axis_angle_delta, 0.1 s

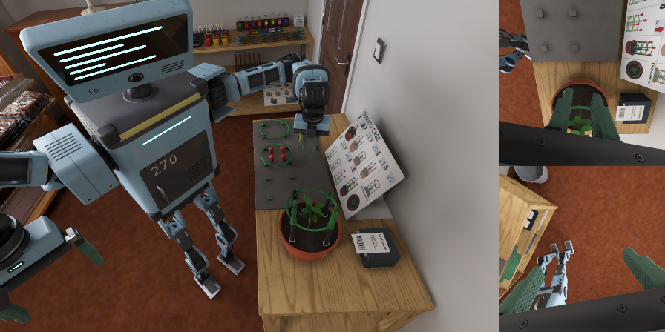R 374 -375 558, 3 0 -100, 0 -100 0, 110. L 374 350 354, 0 0 -100, 86 51 0, 26. Base. Camera 730 -242 973, -53 45 -72, 71 70 -9

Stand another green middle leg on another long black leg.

right position: 0.0 0.0 0.0
left position: -2.3 4.4 -2.0
base: 0.0 0.0 0.0
